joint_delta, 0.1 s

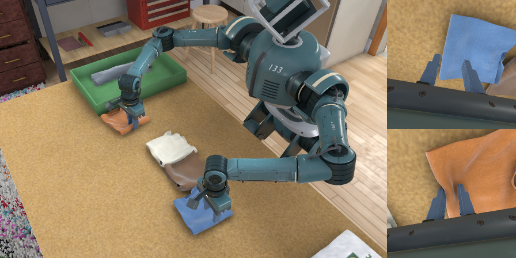R joints 82 42 -88 83 -99 88 29, 531 -251 15, 1 -6 -100, 22 -97 6, 22. L joints 103 51 -110 91 -80 79 38, 500 281 61, 0 -4 -100, 0 -100 4, 40. Torso joints 279. Base. Camera 871 787 999, -37 -62 -69, -86 51 1

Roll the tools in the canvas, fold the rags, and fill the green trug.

R498499500494501500495498 L500499500499500500500500 B500500500
